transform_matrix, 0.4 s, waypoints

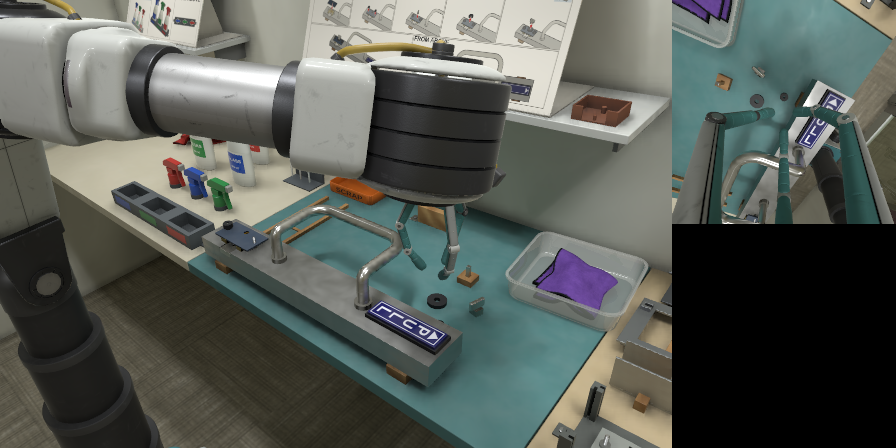R 475 -386 142, 0 0 -100, -99 10 0, 33, tips 0 -23 199, 20 11 200, -20 11 200. Base. Camera -146 -763 672, 61 59 -52, 66 -75 -8
matrix: -0.104 -0.995 -0.002 0.475 -0.995 0.104 0.003 -0.386 -0.003 0.003 -1.000 0.142; gripper: 0.033; thumb: 0.000 -0.023 0.199; index: 0.020 0.011 0.200; middle: -0.020 0.011 0.200
base: 0.000 0.000 0.000

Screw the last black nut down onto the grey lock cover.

matrix: -0.038 -0.999 0.000 0.476 -0.999 0.038 0.005 -0.392 -0.005 0.000 -1.000 0.014; gripper: 0.032; thumb: 0.000 -0.022 0.199
